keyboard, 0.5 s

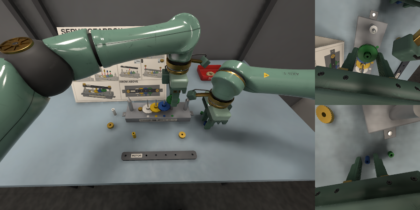R 190 397 255, 0 100 0, -2 0 100, 29. L 58 316 309, 0 100 0, 2 0 -100, 46. Base. Head -8 49. Camera 413, 0 75 66, 100 0 0

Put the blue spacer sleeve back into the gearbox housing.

R> x29 L> x10
